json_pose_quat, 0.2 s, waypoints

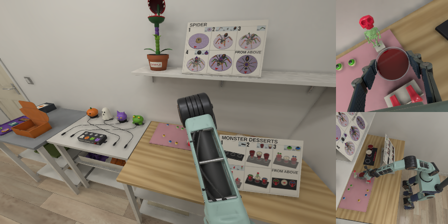R 733 -24 82, 60 -29 -75, -44 -90 0, 73. Base. Head 5 31. Camera 10 143 697, 85 7 -52, 9 -100 0
{"arm": {"position": [0.733, -0.024, 0.082], "rotation": [0.081, 0.911, -0.209, 0.347], "gripper": 0.073}, "base": [0.000, 0.000, 0.000], "head": [0.086, 0.543]}

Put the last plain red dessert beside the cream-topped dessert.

{"arm": {"position": [0.730, -0.038, 0.114], "rotation": [0.081, 0.910, -0.212, 0.346], "gripper": 0.067}, "head": [0.085, 0.541]}
